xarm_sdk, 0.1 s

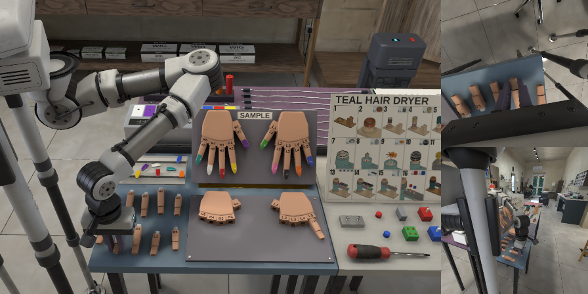R 303 -274 881, 2 0 -100, -94 33 -2, 15. Base. Camera 347 -886 1665, 26 73 -64, 95 -32 2
arm.set_servo_cartesian([303.4, -274.2, 880.5, -179.1, 0.5, -109.4])
arm.set_gripper_position(116)
base.move(0.0, 0.0, 0.0)

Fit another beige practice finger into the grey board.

arm.set_servo_cartesian([313.4, -277.2, 906.7, -179.1, 0.6, -109.4])
arm.set_gripper_position(0)
base.move(-0.2, 0.1, 0.0)
